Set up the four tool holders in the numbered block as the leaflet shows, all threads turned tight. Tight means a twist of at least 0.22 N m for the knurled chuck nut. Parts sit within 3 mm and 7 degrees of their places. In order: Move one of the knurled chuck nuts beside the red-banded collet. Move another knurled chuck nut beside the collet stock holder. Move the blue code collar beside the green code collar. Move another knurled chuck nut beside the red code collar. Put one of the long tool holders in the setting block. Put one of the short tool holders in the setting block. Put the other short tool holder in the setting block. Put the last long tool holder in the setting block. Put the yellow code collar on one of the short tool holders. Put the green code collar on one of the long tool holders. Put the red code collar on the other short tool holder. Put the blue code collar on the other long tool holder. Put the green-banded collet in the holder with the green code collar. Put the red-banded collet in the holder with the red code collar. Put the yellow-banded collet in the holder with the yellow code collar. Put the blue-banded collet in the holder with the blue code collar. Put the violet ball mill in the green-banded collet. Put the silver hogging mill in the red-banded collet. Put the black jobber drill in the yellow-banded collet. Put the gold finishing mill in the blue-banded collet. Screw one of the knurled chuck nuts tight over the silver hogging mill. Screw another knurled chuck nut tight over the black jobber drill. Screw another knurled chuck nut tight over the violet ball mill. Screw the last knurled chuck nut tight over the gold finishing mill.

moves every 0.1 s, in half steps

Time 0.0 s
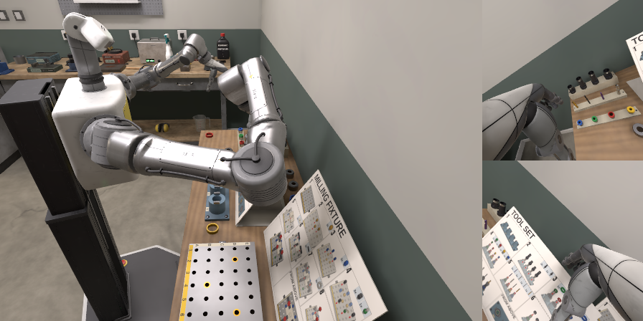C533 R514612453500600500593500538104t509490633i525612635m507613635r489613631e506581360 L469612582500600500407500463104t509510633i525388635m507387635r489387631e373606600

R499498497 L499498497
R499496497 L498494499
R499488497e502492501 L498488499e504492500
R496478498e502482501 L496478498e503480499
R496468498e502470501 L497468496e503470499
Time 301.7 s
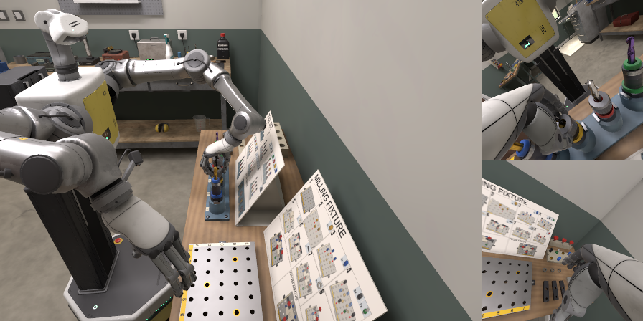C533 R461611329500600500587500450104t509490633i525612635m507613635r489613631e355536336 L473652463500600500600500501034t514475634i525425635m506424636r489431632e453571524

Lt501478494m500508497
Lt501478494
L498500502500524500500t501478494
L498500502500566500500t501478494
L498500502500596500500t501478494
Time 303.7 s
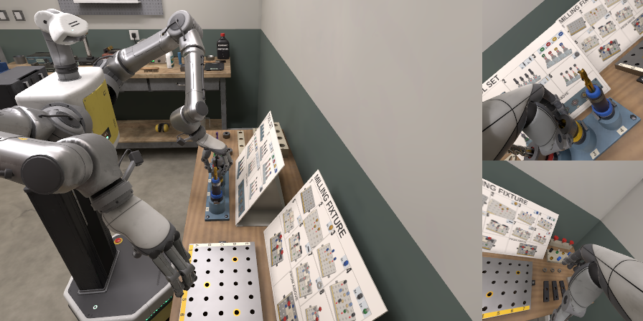C533 R461611329500600500587500450104t509490633i525612635m507613635r489613631e355536336 L473652463500600501401500515034t514475634i525425636m506424635r489431632e443538524

L497500504498608502500t501477494e497490575
L497500504500608502500t501477494
L500500502500584500500t500478494
L500498502498542500500t500478494
Lt500478494
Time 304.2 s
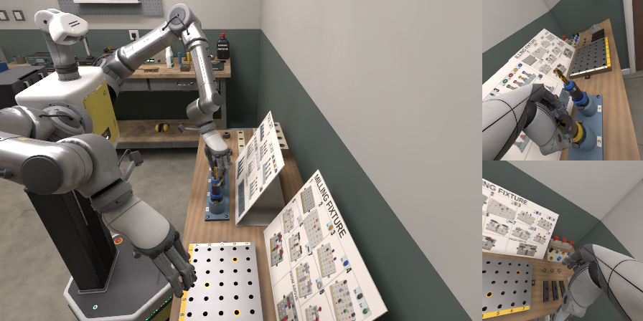C533 R461611329500600500587500450104t509490633i525612635m507613635r489613631e355536336 L473652463500600501433500574034t514475634i525425636m506424635r489431632e441534533

Lt500478494
Lt500478494
L500500502t500489498i499507498m500504499
Lt500501500i500501500m500501500
L500500502500498500500i500499500m500499500r500499500
Lm500499500
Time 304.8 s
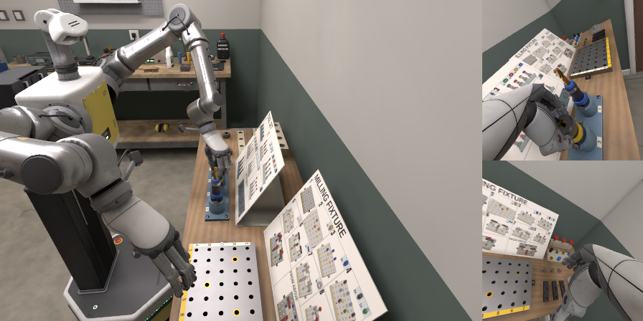C533 R461611329500600500587500450104t509490633i525612635m507613635r489613631e355536336 L473652463500600500432500573037t514477634i525425636m506424635r489431632e441534533

L497500504500492500500t500499500i500499500m500498500r500498500
L497498504500484500500t500500499i500499500r500498500
L498498502500458500500t499504500i499495500m500495500r500495500e511520506
L498500502500422500500t499506500i499491499m500495500r500490500e513524482
L498500500500396500500t499504500i500493499r500488500
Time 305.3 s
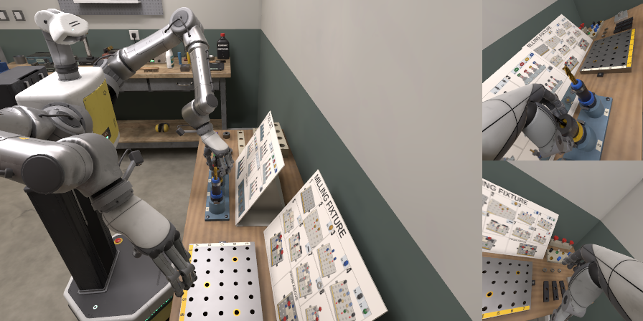C533 R461611330500600500587500450104t509490633i525612635m507613635r489613631e355536336 L473652463499600500413499549046t513481634i524419636m506419635r489425632e443538534

L496498499500386498500t500501500i500498500
L496498499502384498500e504520407
L496498501502384498500
L498498500502384498500
L498498502500384500500
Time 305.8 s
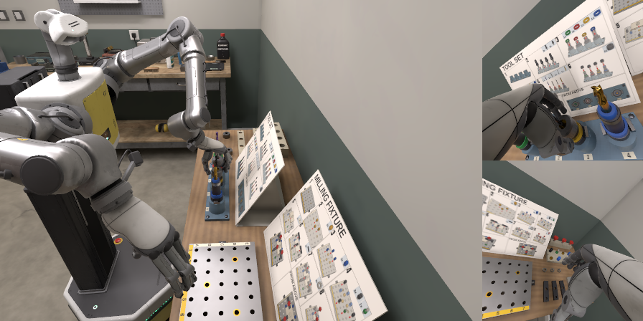C533 R461611329500600500587500450104t509490633i525612635m507613635r489613631e355536336 L473652463500600500414500449049t513482634i524417636m506417635r489416632e444544515

L496500501500386500500
L496500501502384500500
L498500502502384500500e511560461
L498500502500384500500
L496500501500386500500
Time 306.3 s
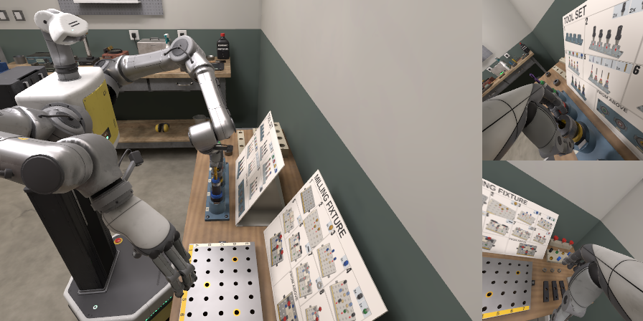C533 R461611329500600500587500450104t509490633i525612635m507613635r489613631e355536336 L473652463500600500500500400048t513482634i524417636m506417635r489416632e447558505

L498500502500386500500
L498500502498386500500
L498500502498384500500
L497500504498384500500e518540550
L497500504498386500500
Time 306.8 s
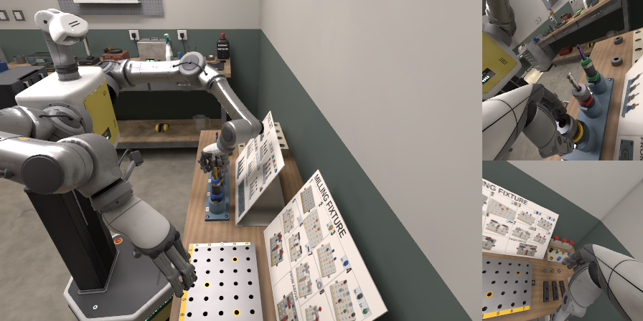C533 R461611329500600500587500450104t509490633i525612635m507613635r489613631e355536336 L473652463501600500586500449048t513482634i524417636m506417635r489416632e452571513

L497498504498384500500
L498498502498384500500
L498498502498386500500
L498498502496384499500
L497498504496384499500e487474609
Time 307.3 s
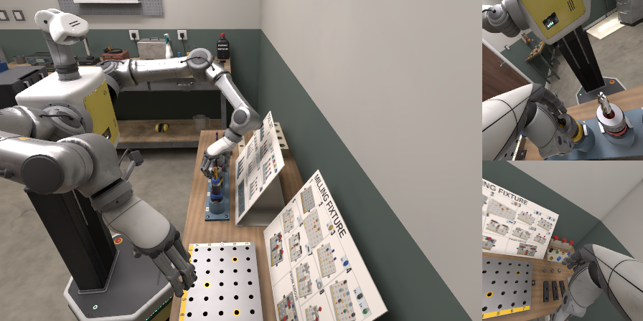C533 R461611329500600500587500450104t509490633i525612635m507613635r489613631e355536336 L473652463501600502592499539048t513482634i524417636m506417635r489416632e454572538

L497498504496384499500
L498496502496386499500
L498496502496384499500
L498496502498384498500
L496496499498386498500
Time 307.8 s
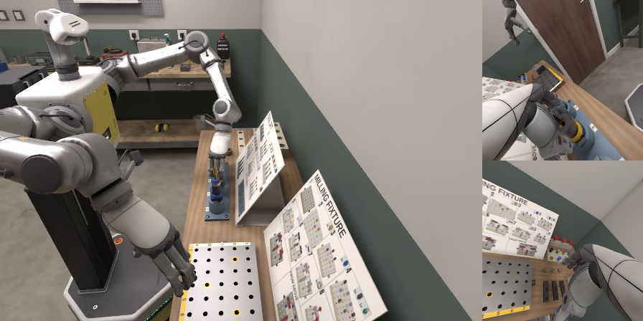C533 R461611330500600500587500450104t509490633i525612635m507613635r489613631e355536336 L473652463499600502502498600048t513482634i524417636m506417635r489416632e448557555

L496494499498410498500
L498496502498454498500
hold
L499498506498498498500
hold
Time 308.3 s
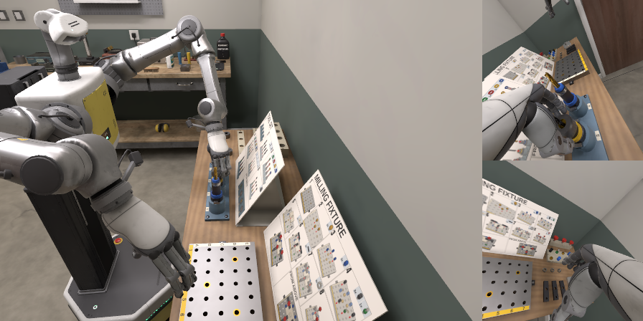C533 R461611329500600500587500450104t509490633i525612635m507613635r489613631e355536336 L473652463499600500462499592048t513482634i524417636m506417635r489416632e444544549

hold
L496498499
hold
Lt500498500i500503500m500502500r500502500
L500498502500502500500t501494500i500506500m500505500r500506500
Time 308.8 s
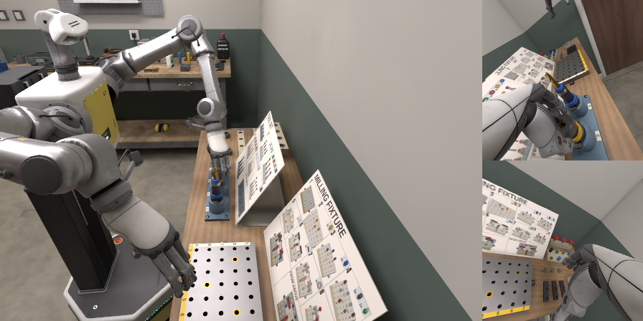C533 R461611329500600500587500450104t509490633i525612635m507613635r489613631e355536336 L473652463500600500462500592048t513481634i524417636m506418635r489416632e444544549

L498498502500504500500t501491500i500509500m500508500r500509500
L498498502t501494500i500506500m500505500r500506500
L498498502500510500500t500501500m500505500r500506500
L496500499500546500500t500497500i500504499m500501500r500506500
L498500502500586500500t501487498i500509498m500503499
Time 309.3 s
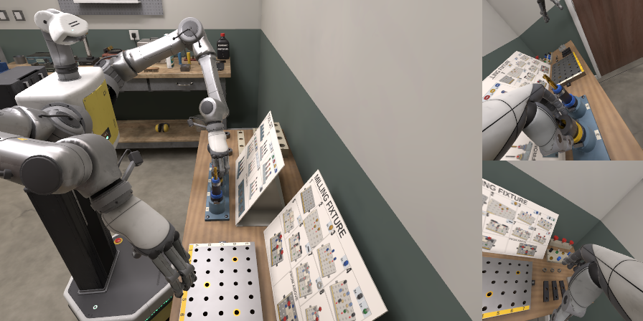C533 R461611329500600500587500450104t509490633i525612635m507613635r489613631e355536336 L473652463500600500469499595037t514478634i525424636m506424636r489426632e446549552

L501500506500606500500t502477494i499512497m500504498
L501500504500610500500t502476494i499512497m500506498
L500500500500610500500t502477494i498515496m500510497
L500498500500610502500t502478494r500501500
L500498500500610502500t502478494
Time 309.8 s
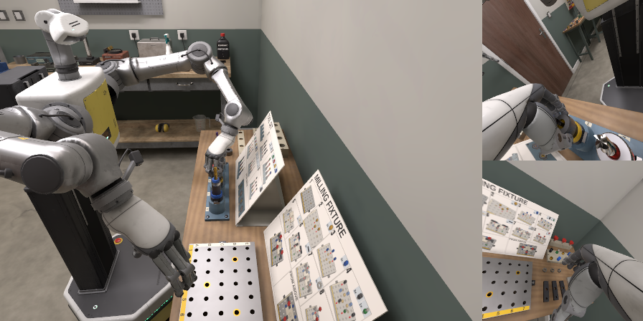C533 R461611329500600500587500450104t509490633i525612635m507613635r489613631e355536336 L473652463500600500566500575033t514475634i525426635m507423635r489430632e452570548

L500498500500610500500t502478494
L498498500502610498500t502478494
L498498500502610498500t502478494e501506380
L498498500502610500500t502478494
L496498499502610500500t502478494
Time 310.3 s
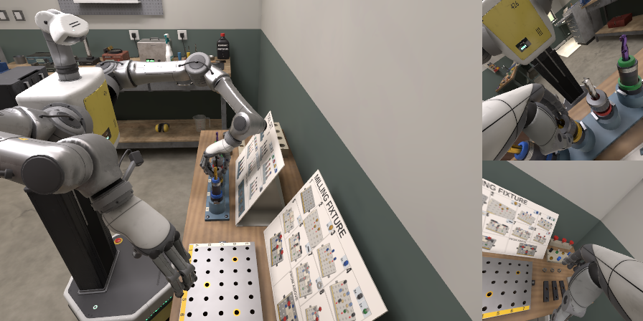C533 R461611329500600500587500450104t509490633i525612635m507613635r489613631e355536337 L473652463500600499600500496033t514475634i525426635m507424636r489431632e454574522

L496498499502610498500t502477494
L496498499502610498500t502477494
L496498499502612498500t502477493
L496498499502612498500t502477493i499514496e480450454
L496498499502612500500t502477493
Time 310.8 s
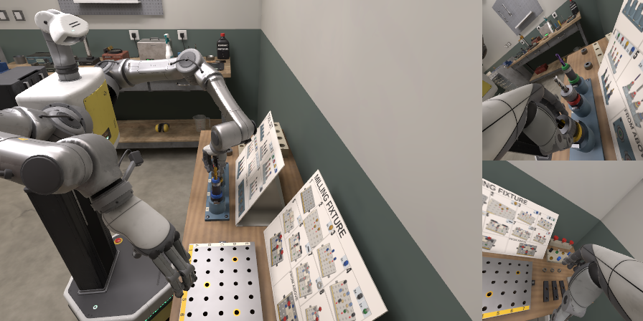C533 R461611329500600500587500450104t509490633i525612635m507613635r489613631e355536337 L473652463500600499552499414033t514475634i525426635m507424635r489431632e450566507

L496496501502610500500t502477494
L496496501500610500500t502477494
L496498501500610500500t502477494
L495496503500610498500t502477494
L495496503500612498500t502477494e486444532
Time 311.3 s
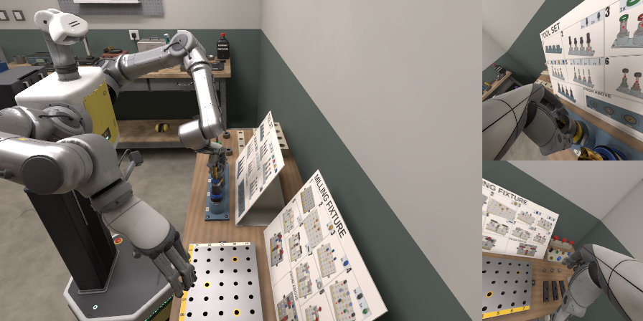C533 R461611329500600500587500450104t509490633i525612635m507613635r489613631e355536336 L473652463500600500448500414033t514475634i526427635m507424635r489431632e446551509

L497496504500612500500t502476494
L497498504500610500500t502476494
L497498504500610500500t502476494
L497498506500610500500t503476494i498513497m500508498e497474577
L497498506500610500500t503476494
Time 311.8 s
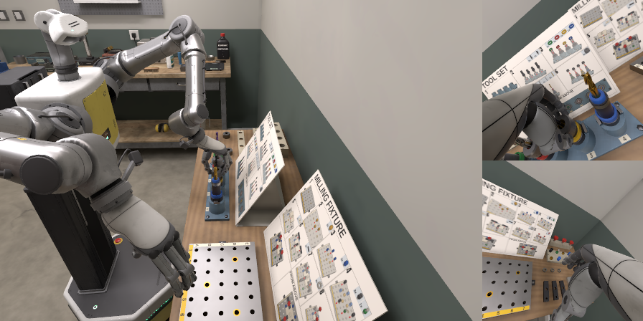C533 R461611329500600500587500450104t509490633i525612635m507613635r489613631e355536336 L473652463499600500400499497033t514475634i526427635m507424635r489431632e444541524

L497498506500610500500t503476494e496486581
L497498506498606500500t503477494m499509497
L497500506498600502500t503477494e483470517
L499498506498568500500t503477494
L499498504498530500500t503477494
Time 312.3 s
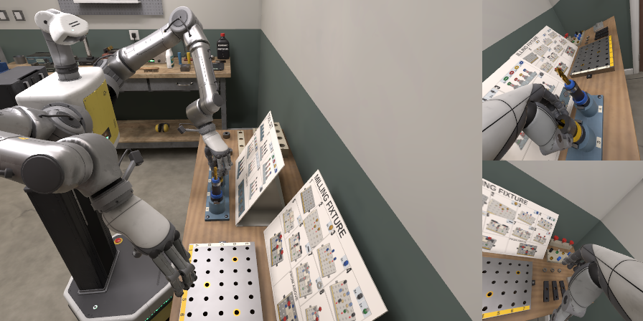C533 R461611329500600500587500450104t509490633i525612635m507613635r489613631e355536336 L473652463500600500432500573033t514475634i526426636m506424636r489431632e442536535

Lt503477494i498514496
L499498504500500500500t503477494
Lt503477494
Lt503477494
Lt503480495i498512496m500508497
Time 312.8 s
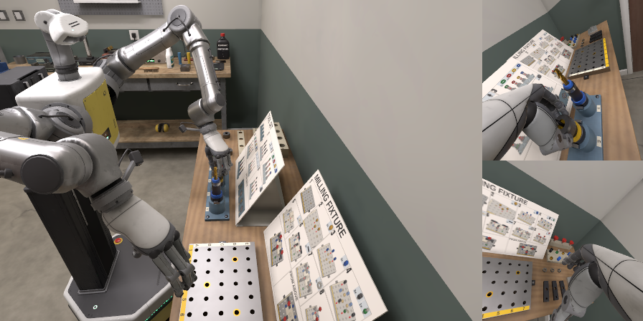C533 R461611329500600500587500450104t509490633i525612635m507613635r489613631e355536336 L473652463500600500434500575033t514475634i526427636m506424636r489431632e441535534

Lt501492499i499505499m500503499
L497498504500498500500t500501500i500499500m500499500
Lr500499500
L497498504500496500500i500499500m500499500r500498500
L497498504500490500500t500500499m500499500
L497500504500480500500t500502500i500498500m500498500r500497500
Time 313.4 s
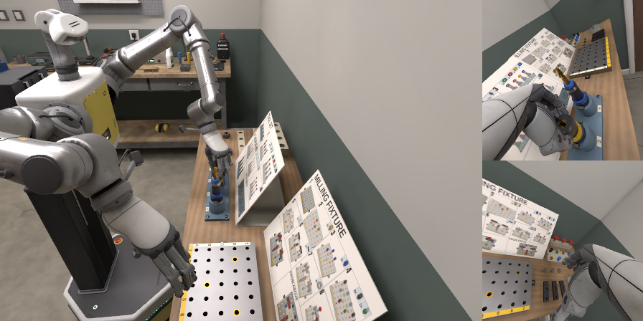C533 R461611329500600500587500450104t509490633i525612635m507613635r489613631e355536336 L473652463499600500432499573038t514477634i526424636m506422636r489429632e442536535

L497500504500448500500t499505500i500493500m500495500r500493500
L498500502500412500500t499506500i499491499r500489500e519534483
L498498500500390498500t500503500i499494499r500490500
L496498497500386498500i499499500
L494498497500384498500t500499500e505520405
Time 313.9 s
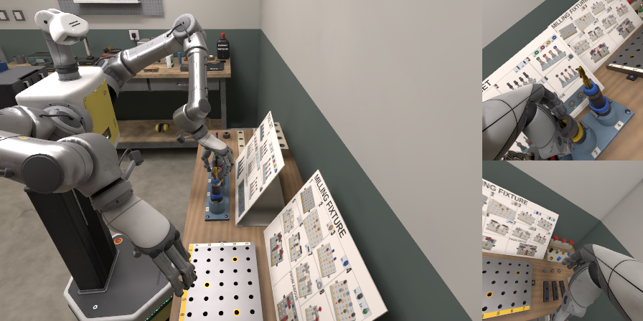C533 R461611329500600500587500450104t509490633i525612635m507613635r489613631e355536336 L473652463499600499400499506050t513482634i525415635m506417636r489417632e445542529

L496498501502384498500
L498498502502384498500i500501500
L498500502502384500500
L496500501500384500500
L496500501500384500500
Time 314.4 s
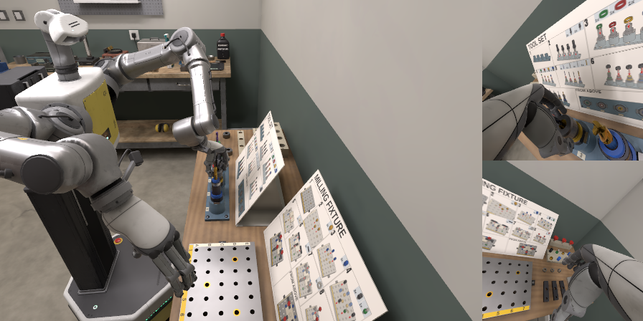C533 R461611329500600500587500450104t509490633i525612635m507613635r489613631e355536336 L473652463500600499445500417048t513481634i525417636m507417636r489417632e447552511

L498500502500386500500
L498500502500386502500e512562478
L496500501500386500500
L498500500500384500500
L498502502500386500500
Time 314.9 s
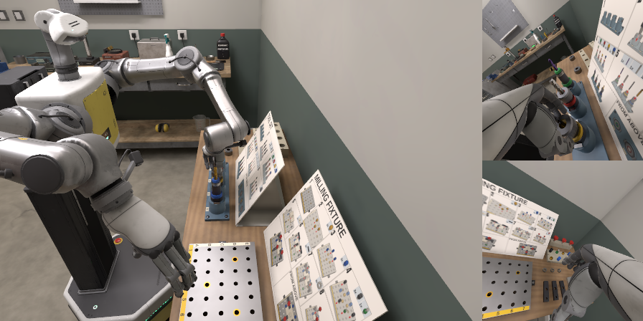C533 R461611329500600500587500450104t509490633i525612635m507613635r489613631e355536336 L473652463501600500534500406048t513481634i525417636m507417636r489417632e450567508

L498500502498386500500
L497500504498386500500
L498500502498386500500e515532566
L498500502498386500500
L498498502498384500500
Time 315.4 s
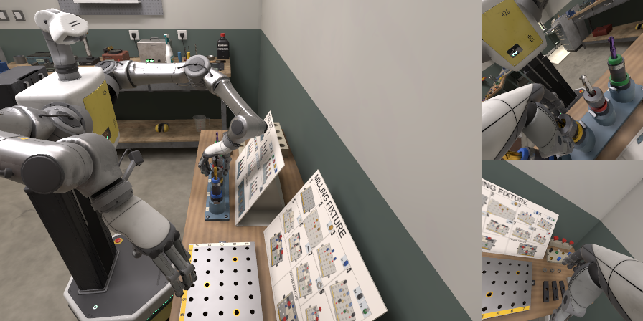C533 R461611329500600500587500450104t509490633i525612635m507613635r489613631e355535336 L473652463501600501600500492048t513481634i525417636m506417636r489417632e454576523

L497498504496384499500
L497498504496384499500e492484614
L498498502496384499500
L498496502498384500500
L498496500498384498500
